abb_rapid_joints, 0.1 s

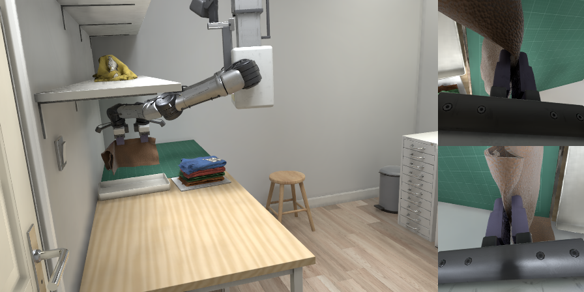R joints 71 18 -87 84 59 -102 50, 564 -101 222, 10 -36 -93, -23 90 -37, 7. L joints 69 -8 -60 32 67 -72 -134, 683 -72 222, 9 -36 -93, 22 -90 37, 7. Torso joints 454. Base. Camera 209 1783 576, -2 -98 -22, -100 3 -6
T_ROB_R: MoveAbsJ [71.3,18.2,-86.6,83.7,58.7,-102.3,50.2], vmax, fine, tool0;
T_ROB_R: g_MoveTo 7.0;
T_ROB_L: MoveAbsJ [68.7,-7.7,-60.5,32.4,66.7,-71.7,-133.6], vmax, fine, tool0;
T_ROB_L: g_MoveTo 7.0;
Set_torso [454.3];
Set_base [0.0,0.0,0.0];

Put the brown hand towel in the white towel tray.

T_ROB_R: MoveAbsJ [71.7,18.4,-86.7,84.1,59.0,-102.6,50.5], vmax, fine, tool0;
T_ROB_R: g_MoveTo 4.5;
T_ROB_L: MoveAbsJ [69.0,-7.4,-60.8,33.0,67.0,-71.9,-133.3], vmax, fine, tool0;
T_ROB_L: g_MoveTo 5.6;
Set_torso [448.8];
Set_base [0.0,0.1,0.0];
